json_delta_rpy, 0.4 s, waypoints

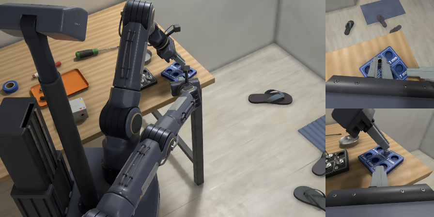R 231 598 27, -20 89 -41, 98 22 0, 0. L 231 687 47, 55 9 -83, 17 -99 0, 9. Camera 339 -767 1256, -10 70 -71, 99 6 -8

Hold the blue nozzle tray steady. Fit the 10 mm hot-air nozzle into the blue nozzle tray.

{"right": {"position": {"x": -1.2, "y": -1.4, "z": -5.8}, "rotation": {"roll": -0.7, "pitch": 0.0, "yaw": 0.1}}, "left": {"position": {"x": 0.3, "y": -0.1, "z": -8.4}, "grip": 0.00}}
